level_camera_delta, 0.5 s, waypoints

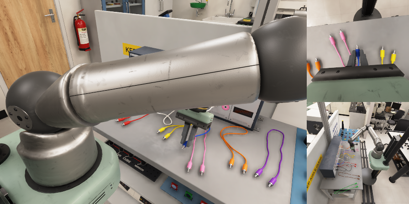R 118 452 467, -23 93 -30, -80 0 60, 12. Base. Camera 1306, 0 53 85, 100 -1 0

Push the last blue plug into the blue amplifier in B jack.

R486454536500578500489 B500500500
